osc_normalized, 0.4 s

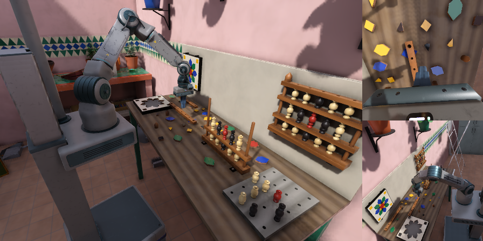R 533 -26 113, -1 0 -100, -98 20 1, 0. Base. Camera -128 -800 564, 56 68 -48, 77 -64 1

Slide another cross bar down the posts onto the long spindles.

[0.137, 0.203, -0.089, 0.033, -0.018, 0.057, 0.36, 0.000, 0.000, 0.000]
